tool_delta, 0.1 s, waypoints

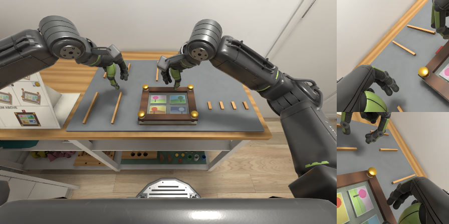R 13 338 379, 3 100 1, -58 0 82, 29, tips 15 25 124, 23 68 125, 6 69 126, -10 40 66, -21 39 60. L -183 329 384, 0 100 -1, -26 -1 -97, 37, tips 15 -19 125, 24 -71 126, 6 -72 126, -10 -40 66, -21 -39 60. Base. Head 0 54. Camera 450, 0 81 59, 100 0 0

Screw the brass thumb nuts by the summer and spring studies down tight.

R468493501500500503501t499499500i500500500m500499500r500500500l500500500 L527488507501500499493t500494500i500502500m500503500r500500500l500500500 B500500500 E501500
